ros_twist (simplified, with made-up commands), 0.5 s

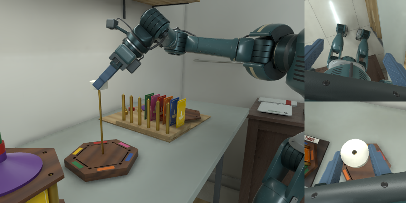R 580 -336 239, 61 -34 -72, -49 -87 -1, 46. L 352 26 451, 0 0 -100, 0 -100 0, 110. Base. Camera 750 254 345, -47 -84 -26, -87 49 1

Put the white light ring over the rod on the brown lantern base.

right_twist: {linear: {x: -0.002, y: 0.003, z: -0.149}, angular: {x: 0.02, y: 0.00, z: 0.00}}
right_gripper: {position: 0.037}
left_twist: {linear: {x: 0.000, y: 0.000, z: 0.000}, angular: {x: 0.00, y: 0.00, z: 0.00}}
left_gripper: {position: 0.110}
cmd_vel: {linear: {x: 0.000, y: 0.000}, angular: {z: 0.000}}
